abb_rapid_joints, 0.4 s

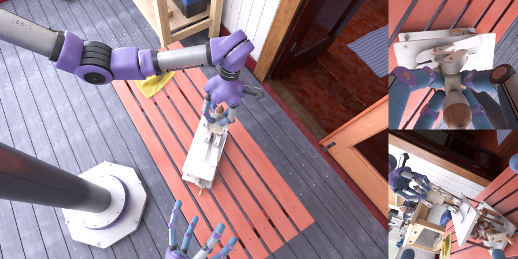R joints 7 12 64 130 -77 112, 615 -150 264, 51 86 -5, -31 13 -94, 195, tips 0 -110 179, 109 0 179, 0 110 179, -110 0 179. L joints 39 3 62 152 135 -114, 670 206 315, -10 -32 -94, 41 -88 25, 26, tips 0 23 178, 23 -5 176, 3 -23 177, -22 3 177. Camera 578 -162 1054, 0 40 -92, 100 -1 0
T_ROB_R: MoveAbsJ [6.7,12.0,63.5,130.3,-77.1,111.6], vmax, fine, tool0;
T_ROB_R: g_MoveTo 195.4;
T_ROB_R: Set_thumb [0.0,-109.6,178.9];
T_ROB_R: Set_index [109.5,0.0,179.0];
T_ROB_R: Set_middle [0.0,109.7,178.9];
T_ROB_R: Set_ring [-109.5,0.0,178.9];
T_ROB_L: MoveAbsJ [38.9,3.2,61.5,151.6,134.7,-114.0], vmax, fine, tool0;
T_ROB_L: g_MoveTo 26.3;
T_ROB_L: Set_thumb [0.0,23.0,177.9];
T_ROB_L: Set_index [22.7,-4.8,176.2];
T_ROB_L: Set_middle [3.1,-22.8,176.8];
T_ROB_L: Set_ring [-22.3,2.8,177.2];

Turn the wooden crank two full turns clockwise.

T_ROB_R: MoveAbsJ [6.8,12.0,63.5,130.3,-77.2,111.6], vmax, fine, tool0;
T_ROB_R: Set_index [109.3,0.0,179.0];
T_ROB_R: Set_middle [0.0,109.3,179.0];
T_ROB_R: Set_ring [-109.3,0.0,179.0];
T_ROB_L: MoveAbsJ [39.0,3.5,60.5,153.4,133.7,-113.6], vmax, fine, tool0;
T_ROB_L: g_MoveTo 11.4;
T_ROB_L: Set_thumb [2.0,3.5,166.2];
T_ROB_L: Set_index [3.6,13.7,164.4];
T_ROB_L: Set_middle [-12.8,-3.5,165.5];
T_ROB_L: Set_ring [-2.4,-12.9,164.3];
